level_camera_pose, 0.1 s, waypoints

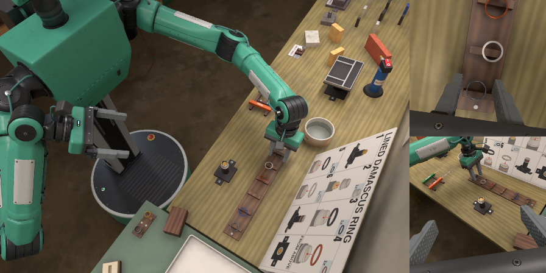R -274 607 434, 84 52 16, 20 -1 -98, 110. L 154 908 525, -11 98 -14, -84 -1 55, 40. Camera 939, -9 82 56, 99 11 0
R432652358584552516520499402110 L538727381489598486416499555040

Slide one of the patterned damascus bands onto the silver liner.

L539728382488598487417498556040
